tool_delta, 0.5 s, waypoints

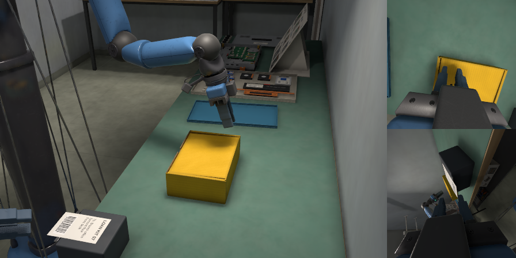R -365 552 626, 90 24 36, -28 96 6, 32. L 93 512 1004, 28 96 -8, -24 0 -97, 22. Base. Camera 657, -1 47 88, 100 2 0

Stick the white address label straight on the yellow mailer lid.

R502508556500500501500 L500499500 B500500500
